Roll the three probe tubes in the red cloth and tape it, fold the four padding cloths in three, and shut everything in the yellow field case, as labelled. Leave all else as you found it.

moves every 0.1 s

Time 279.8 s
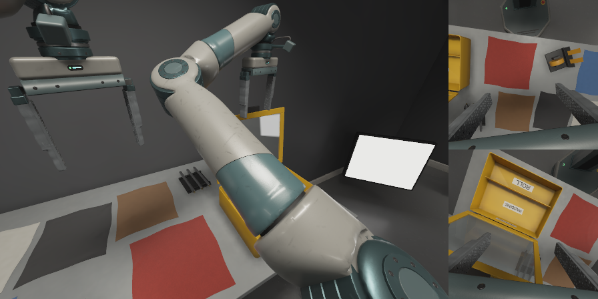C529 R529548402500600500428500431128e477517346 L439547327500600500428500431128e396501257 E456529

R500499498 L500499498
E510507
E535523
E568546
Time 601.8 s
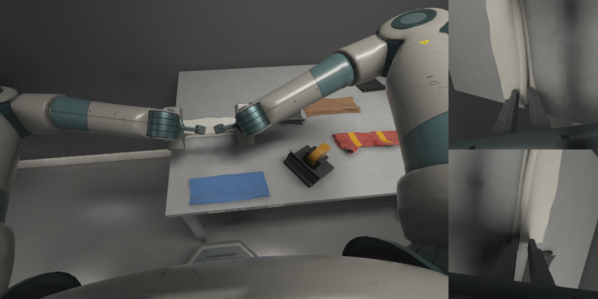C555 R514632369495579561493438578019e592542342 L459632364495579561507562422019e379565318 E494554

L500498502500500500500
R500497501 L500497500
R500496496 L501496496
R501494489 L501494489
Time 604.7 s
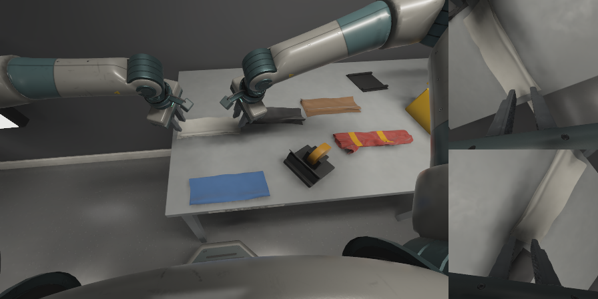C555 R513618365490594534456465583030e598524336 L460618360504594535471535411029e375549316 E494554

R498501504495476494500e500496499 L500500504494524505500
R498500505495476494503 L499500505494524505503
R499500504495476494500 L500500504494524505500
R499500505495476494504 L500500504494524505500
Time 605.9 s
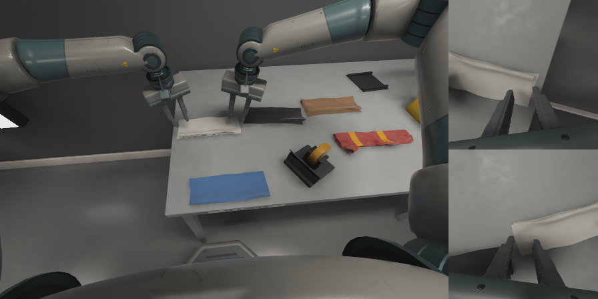C555 R512620370493599509404491526040e593525338 L459620366506599510410510457038e380545318 E494554

R498501504496476494500e483505507 L499502505494524505503
R499501505496476494500e482505507 L498502505494523505500
R499502505495477494500e482507507 L498502505495523505500
R498504505495479495500 L499504505495521505500
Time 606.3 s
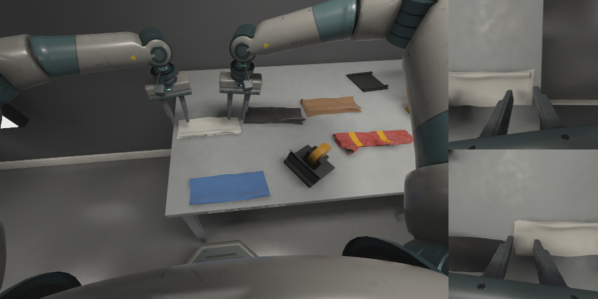C555 R511620372497600503400497504040e589526340 L458621367503600503403503478041e384545321 E494554

R496512505497485496500 L501512506497515503500
R493520505 L503521505498509502500
R493523504 L504523504
R494520503 L504519503
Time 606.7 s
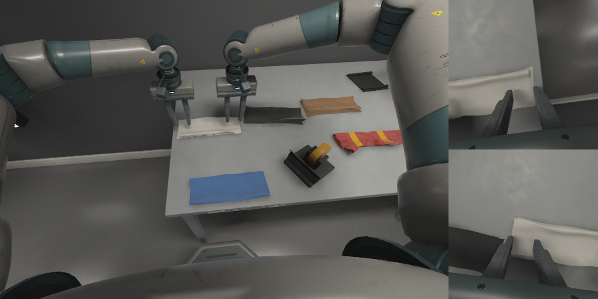C555 R509626374500600500400500491040e584530342 L459626369500600500400500491041e388547323 E494554

R496512501 L503511502
hold
hold
hold
hold
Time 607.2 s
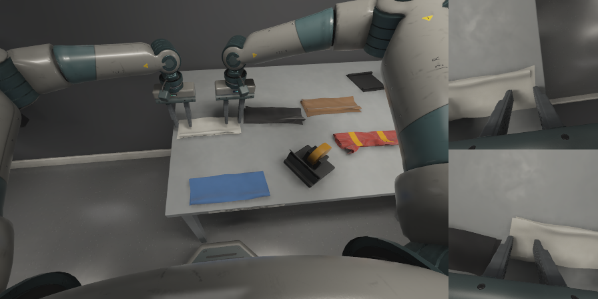C555 R509629374500600500400500491040e582532343 L460629370500600500400500491041e389549324 E494554

R499505499500500500504 L504504500500500500503
R497511499 L507510500
R497516499 L507516500
R498517499500500500494 L505518500500500500495
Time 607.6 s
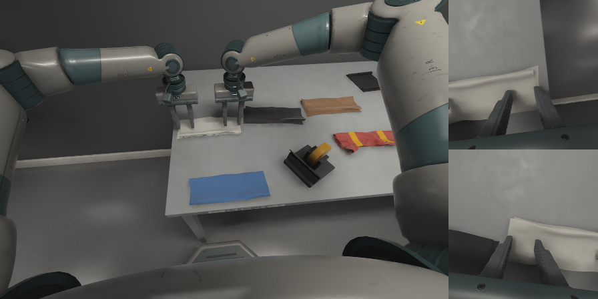C555 R508631374500600500400500491044e582534344 L461631370500600500400500491044e390551325 E494554

R498513499 L503514499
R497507498500500500493 L503508499500500500494
R496503498 L504503499
R496503498500500500494 L504503499500500500494
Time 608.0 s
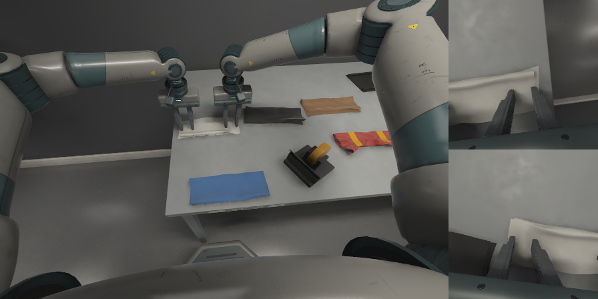C555 R507634374500600500400500491027e580535345 L462634371500600500400500491027e391552326 E494554

R496502499 L505503499
R496502499500500501494 L505503499500500500494
R496502499 L505503499
R496502498500500501494 L505503499500500499494
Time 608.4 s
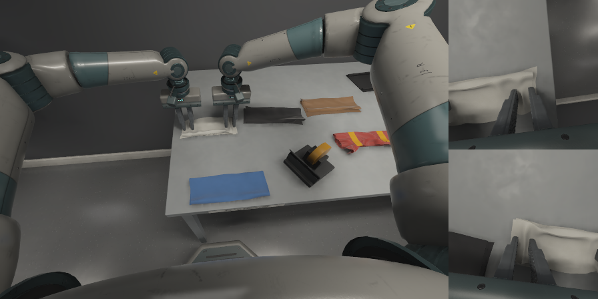C555 R506634374500600500400500491015e579536345 L463634371499600500400499491016e392552326 E494554

R495502498 L505503499
R495502498500500500495 L505503499500500499494
R495502498 L505503499
R496502498500500500496 L505503499500500500497
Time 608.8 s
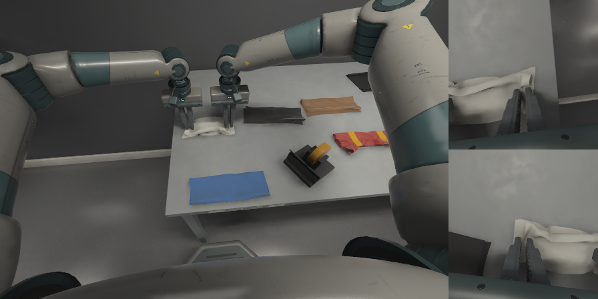C555 R504634374500600500400500491005e578536345 L465634371500600500400500491006e393553327 E494554

R496502498 L505503499
R496502499 L505503499
hold
hold
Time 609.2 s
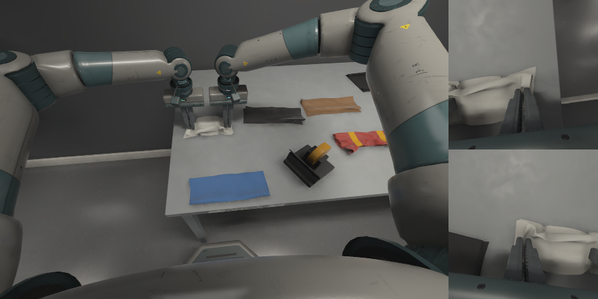C555 R503634374500600500400500491005e577536345 L466634371500600501400500491006e394553327 E494554

hold
R500502499500500500495 L501503499500500500495
hold
hold
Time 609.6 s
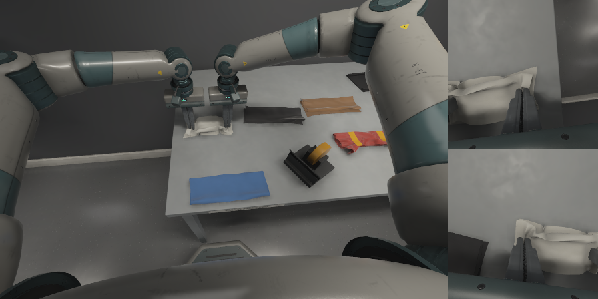C555 R503634374500600501400500491002e577536345 L466634371499600501400499491002e395553327 E494554

R500502499
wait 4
R501502499499499503510 L499502499500500496510
R502502499499499506512e514504498 L498502498500500494512
R505501499499500509500 L496502498500500491500
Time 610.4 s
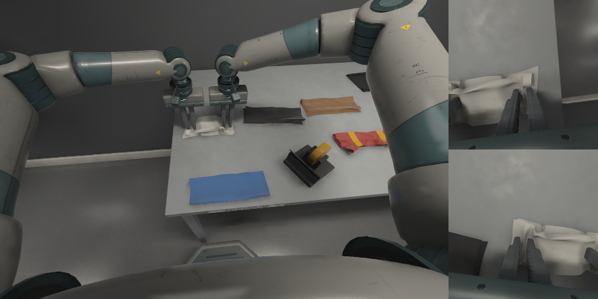C555 R503634374499600500400499491014e578536345 L466634371501600501400501491014e393553327 E494554

R505501499499500509506 L495502498501500491506
R506502499499500508500 L494502498501500492500
R505502499499500506506 L494503498500500494506
R506502500 L494503498
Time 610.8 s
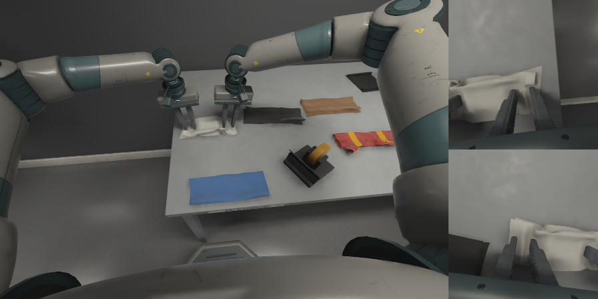C555 R504634374490599500401490491025e585537344 L465634371510599502401510491025e387555324 E494554

R506503499499500502507 L494503498500500498507
R507503499 L494503499
R507503499500500501506 L494503498500500499506
R506503499500500500500 L494503498
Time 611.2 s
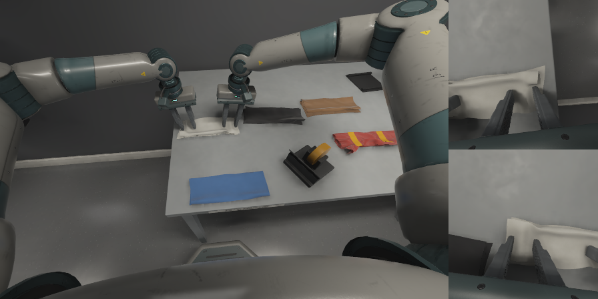C555 R506634375488599499401488491037e587538343 L463634371512599502401512491037e385555323 E494554

R506503499500500500504 L494504498500500500505
R506503499 L495504498
L495504499
R504503499
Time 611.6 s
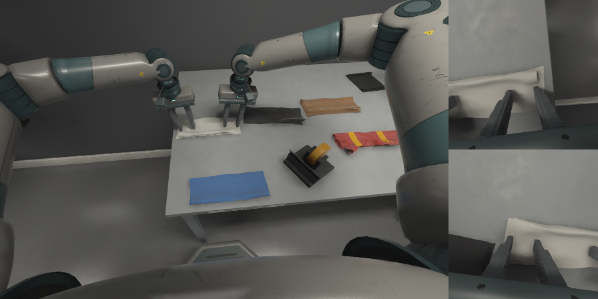C555 R507634375488599499401488491041e589538343 L462633371512599502401512492042e384555322 E494554

hold
hold
hold
R502498499 L498499499
R502494499500501499500 L498494499499499501500
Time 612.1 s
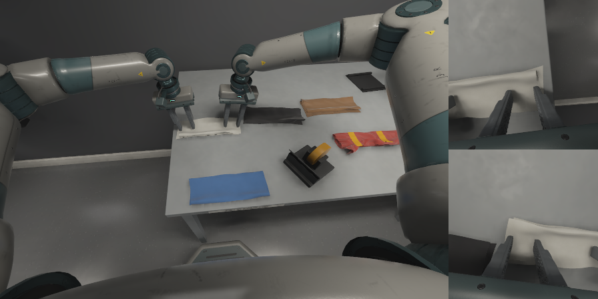C555 R507633374488599499401488491041e589538343 L462633370512599502401512492042e384555322 E494554

R501487500501502498500 L499488499500497502500
R500481500502505497496 L500482499501495503496
R500480500504511498500 L500480499503489503500
R502483500505517499497 L499483500505483502496
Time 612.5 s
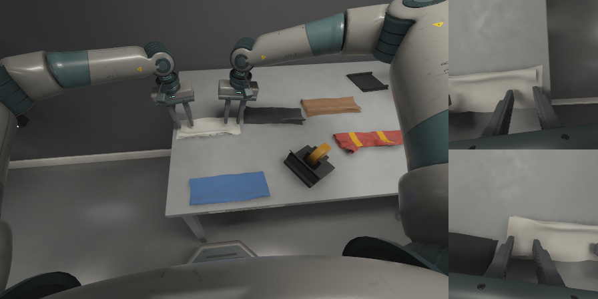C555 R508629374490600502400490497034e589534342 L462629370509600503402509485035e385552322 E494554

R503488501506522500500 L499487502507478501500e498490499
R504490503507524501497 L498491503508476501497e497490498
R505492503508525501500e500486497 L498492503508476500500
R505493503508525501497e499487497 L497493502508475500497
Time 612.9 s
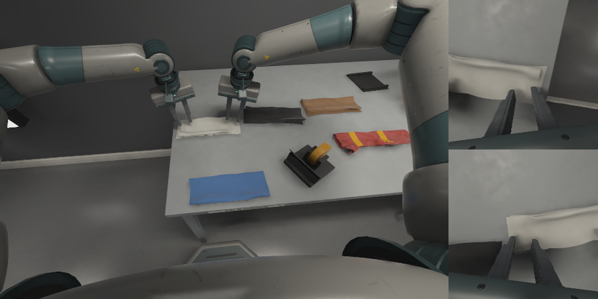C555 R509625375492599512403489522028e590529341 L461625371506599513408511461029e384548321 E494554

R506494503508525501500e498487498 L497494502508475500500
R506496503507524501496 L497496502508475500496
R506497503508524501500 L497497502508475500500
R505498503508524502497 L497497502508476500497
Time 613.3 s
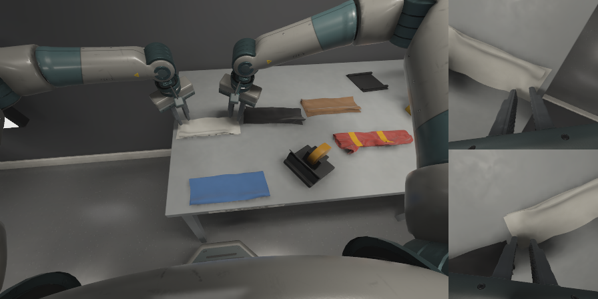C555 R510625377495598521411486542024e589526340 L460625372502598522420514442025e383547321 E494554

R504498502509524505500 L498497502509477497500
R502497502509522508496 L499497502510478494496
R501497502510521511500 L500498502512479492500
R501497503510521512497 L500498502512479491497
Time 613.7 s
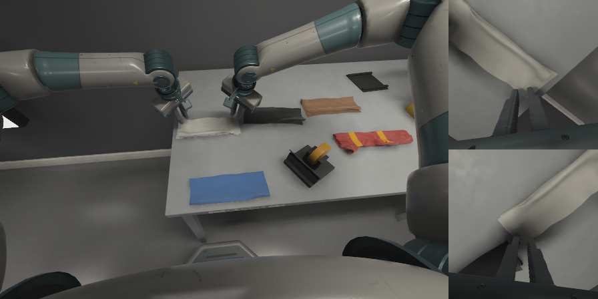C555 R511624378494594533427474563014e591526339 L459624373500594533439526425015e382548320 E494554

R501498503510521512500 L501498503513480490500
R501498503510520512496 L500498503513480490496
R501498503511520512500e508514500 L500497503513480490500
R501497503511520512500 L499498502513480490500
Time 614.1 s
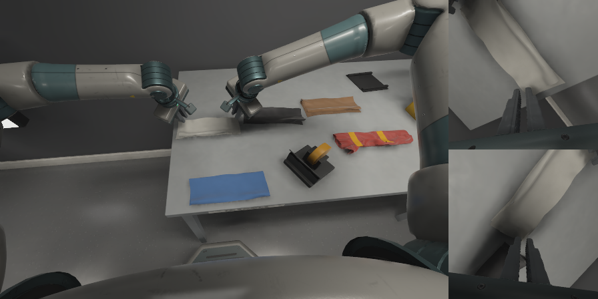C555 R512624379491590543444460572010e595529339 L459624374501590544458540419011e379552318 E494554

R501497503511520513500 L499497502513480490500
R501497502511521513496 L499497502513480490496
R501497503511521513500 L499497503513479490500
R501497503511520512495 L499497503513480490495
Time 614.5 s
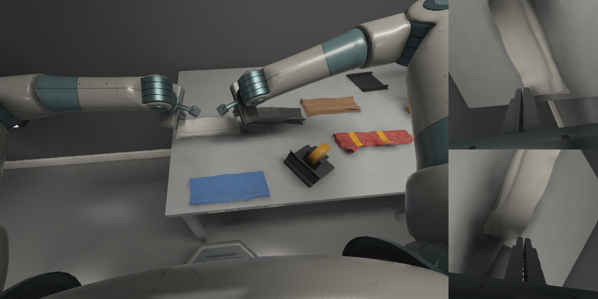C555 R512623380491582556470444577000e597534339 L459623376499582557484556419000e378558317 E494554

R501497502510519511500e498519504 L499497502512481490500
R501498502509517510500 L499497501511483492500
R501497501507513508500 L499498501508487494500
R501498500505509506500 L500498500506491496500
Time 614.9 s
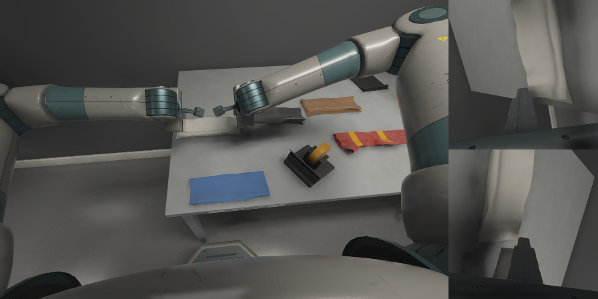C555 R512622381493576565489435575000e596540340 L459622376495576565503565424000e379563317 E494554

hold
L500498499502497499500
L500499499
hold
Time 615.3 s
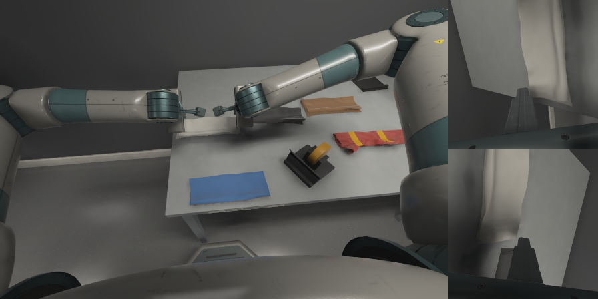C555 R512622381494574567493433574000e596541340 L459622376494574567507567426000e380565318 E494554

hold
hold
B494499500
B484498500
B471496500
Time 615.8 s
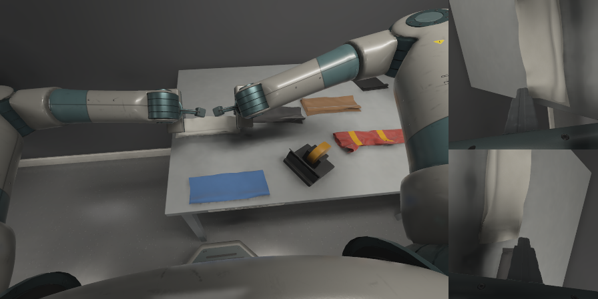C555 R513623380494575566493434574000e596541339 L459623376494575566507567426000e380565316 E494554

B460494500
B449492500
B442492500
B436491500
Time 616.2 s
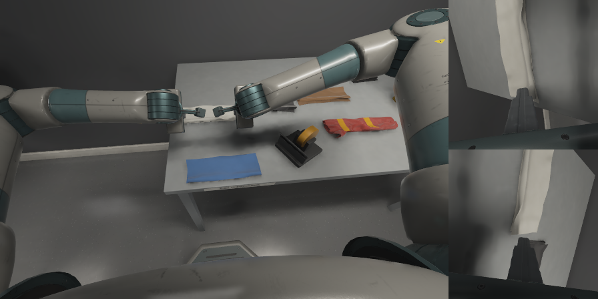C555 R513622380493574567493433574000e597541337 L459622376494574567507567426000e381565314 E494554

B433490500
B432490500
B433490500
B436491500
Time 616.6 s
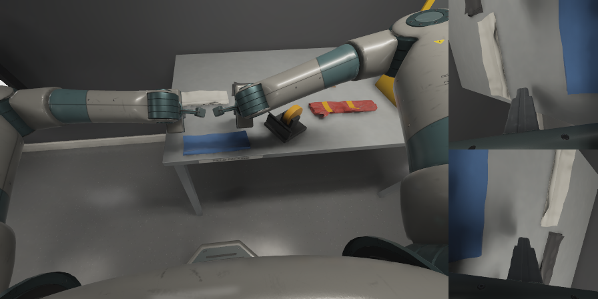C555 R512622381493574567493433574000e596541341 L459622376493574567507567426000e380565318 E494554

B442492500
B450493500
B460494500
B471495500
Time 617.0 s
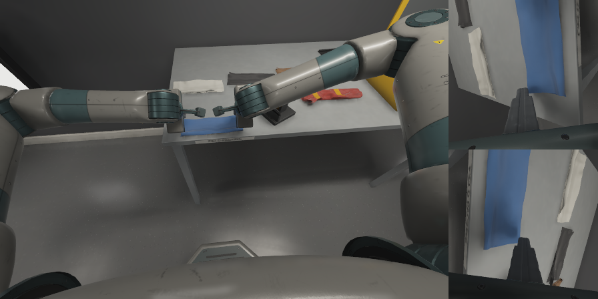C555 R512622382493574567493433574000e596542342 L458622377493574567507567426000e380565319 E494554

B483497500
hold
hold
hold
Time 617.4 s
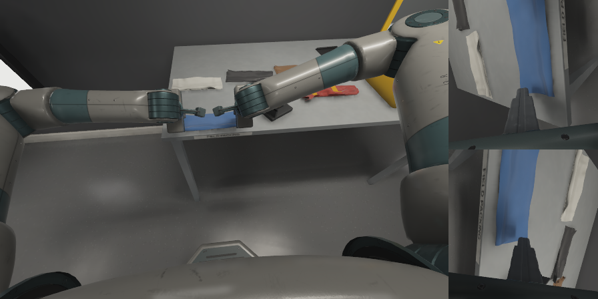C555 R512622382493574567493433574000e595542341 L458622377493574567507567426000e379565319 E494554

hold
hold
hold
hold
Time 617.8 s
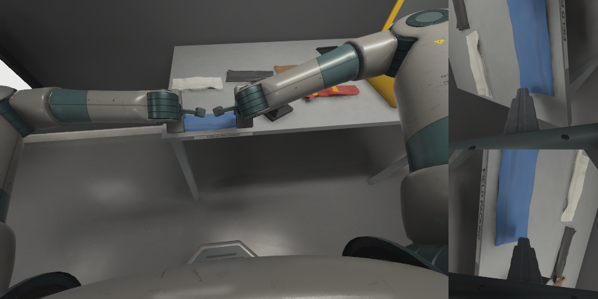C555 R512622381493574567493433574000e596541341 L459622376493574567507567426000e380565318 E494554

hold
hold
hold
hold
R500504500 L500504500
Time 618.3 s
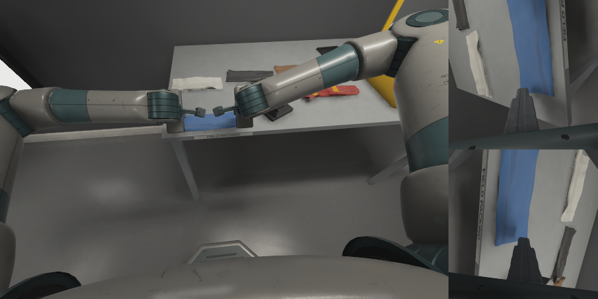C555 R512622381493574567493433574000e596541340 L459622376493574567507567426000e380565318 E494554

R500511502 L500511502
R500520504 L500520503
R500525504 L501525503
R501525503 L501525502
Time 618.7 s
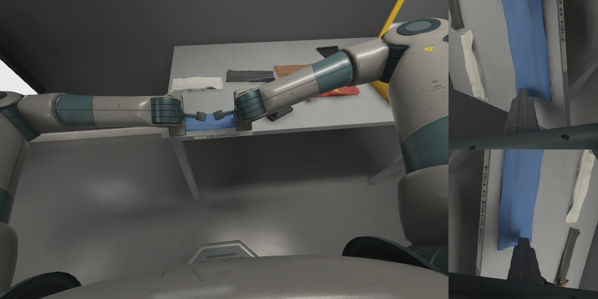C555 R512628382494574566493433574000e595545341 L459628378493574567507567426000e380568317 E494554

R501522500 L501521500
R501514496501501500500 L500514496
R501507491 L500507491501500500500
R501502485502501500500e497505502 L501502484
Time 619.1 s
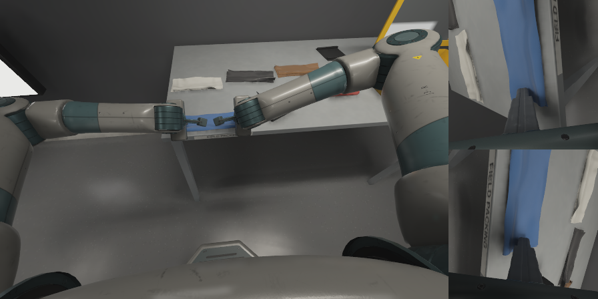C555 R513632382494574567493433574000e595550341 L459632377493574567507567426000e381572317 E494554

R502502478e498504501 L502502478502500500500
R502502474502500500500e497505501 L503502474
R503502473 L502502473502500500500
R502502476501500500500 L502502476
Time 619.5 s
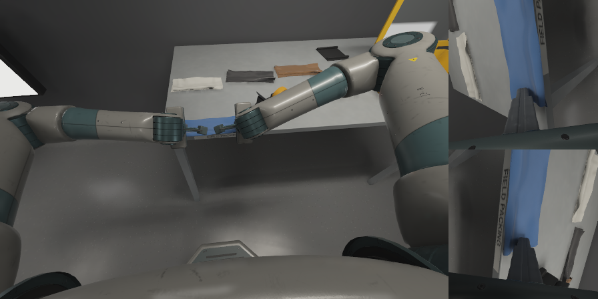C555 R513632375494572569494431572000e594551342 L460632370494572569507569428000e380574317 E494554

R502501480 L501501481501500500500
R501497486501500500500 L501497486501500500500
R502491488502500500515 L501491488502500500515
R502483484505500500500 L502483483504500501500
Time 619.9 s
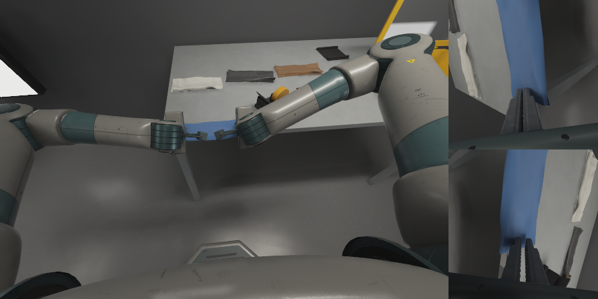C555 R514630371494570571494429570015e594552342 L460630366494570571507571430014e380575316 E494554

R503479475507500500533 L503477476508500501539
R503483466510500501500e487508504 L504483466510500501500e509500506
R503491461512500501509e481518505 L505491461512500501509e517495512
R503503467511500501500e480526505 L505503467511500501500e528470524
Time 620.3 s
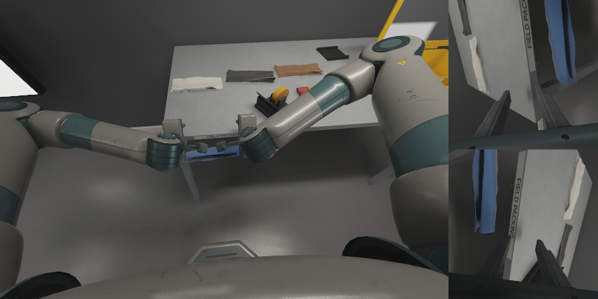C555 R515626361493563577494422563050e591553343 L461626356493563577506578437051e382574317 E494554

R501514477509500501500e471514508 L505514477509500501500e544444535
R501520487507500501500e457489511 L502519488506500501500e557426539
R500521493505500501500e446471512 L499521494504499501500e561431535
R501518497504500500500e447466510 L495518498e554447525
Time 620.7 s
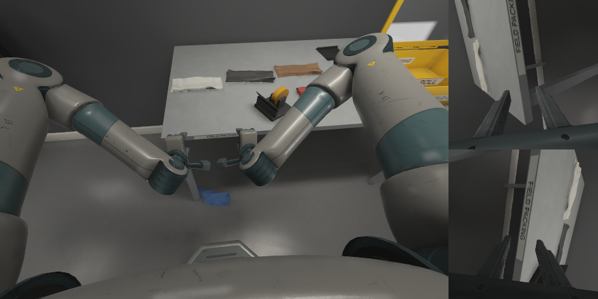C555 R514632356492557582495418556050e580554345 L462632351494556582505583444051e397557328 E494554

R501512499e461474506 L495512499501499501500e537468514
Re480486503 Le519482506
L499502499
hold
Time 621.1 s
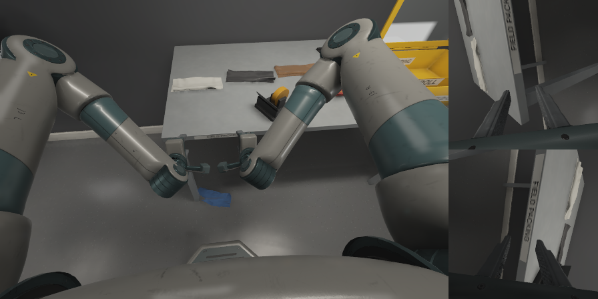C555 R515635357492556583495417555050e570548347 L461635352493556583505583445051e407549332 E494554

R501499499
hold
hold
R500499498499499499500 L500499498499501501500
R500498496497497497500 L500498496497503502500
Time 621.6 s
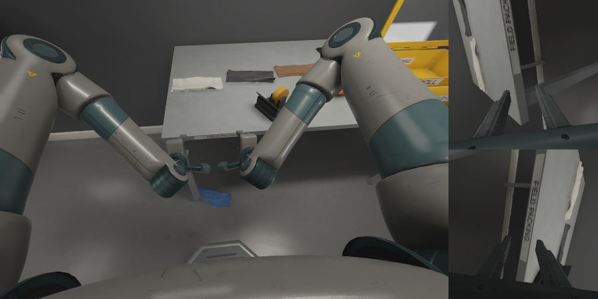C555 R515635356492556582494417556050e570548347 L461635351493556582504583444051e407549332 E494554

R500497493494494494500 L501497493493506505500
R500497490492491491500e514480498 L501496491490509507500
R500497487489489488500e523484496 L501496489487511509500e483474493
R500497486487487486500e532490494 L501497487485513511500e473484489
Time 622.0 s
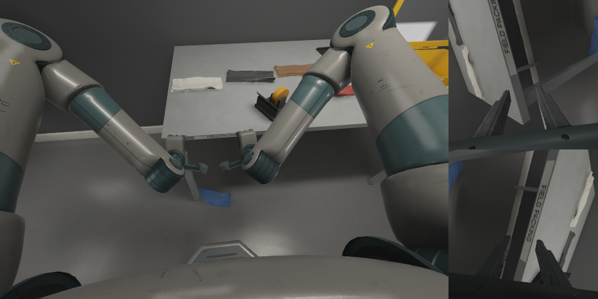C555 R515634354491564576481424562050e573543346 L461634349495564577493576436051e405543331 E494554

R500498485486485485500e536494493 L501498486483514512500e466492486
R500499485485484485500e534494493 L501499486483515512500e465495485
R500499486485484485500e528492493 L501499486483516512500e467498485
R500500486485484485500e522491494 L501500486483516512500e475493488
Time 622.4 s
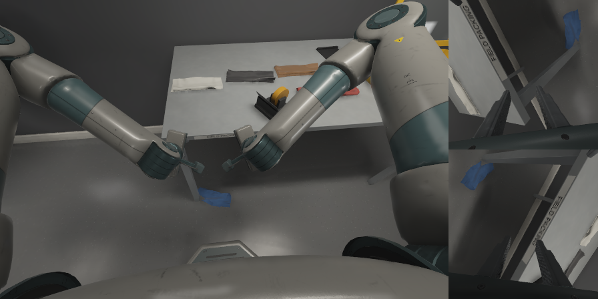C555 R515634349491577564459439568050e583540344 L462634345497577564472561426051e396540327 E494554

R499500487486485485500e513485496 L500501487483516512500e487483492
R499501488486484486500e504478496 L500501487483516511500e496473494
R499501489486483487500e499473495 L500501488483517511500
R498502490487482488500 L500502488484518509500
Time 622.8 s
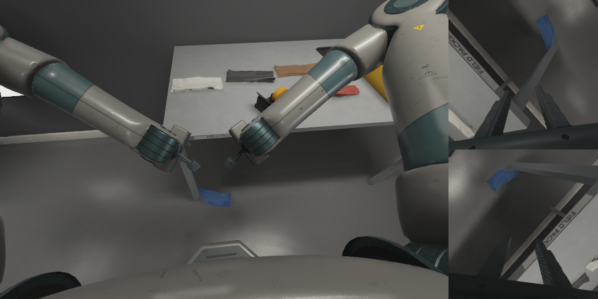C555 R515635346494586550439457567050e585535343 L461634341497586550452543423051e393534325 E494554

R498504491488480490500 L500503489486520508500e494481493
R497506491488478491500 L500505489487522506500e485494491
R496509492489478492500e506491497 L500507490488523505500e483499491
R495513492489477493500e508504498 L500509490488523505500
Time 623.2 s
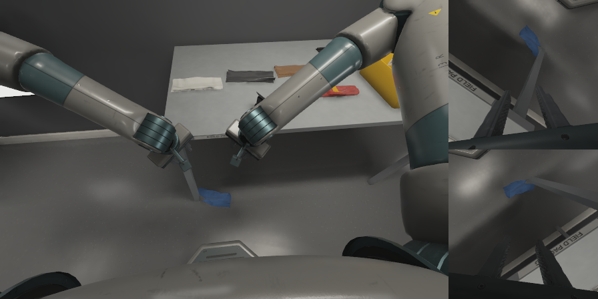C555 R514637344493593537421472555050e585528342 L461636338501593538433528432051e390530323 E494554

R495516493489477493500e506509500 L500511490488523505500e491500495
R495519493489477494500e502510501 L500513491488523505500e489507496
R495522493490477494500e501517503 L499515491488523504500
R494524492490477494500e498520504 L498518491489523504500e495510499
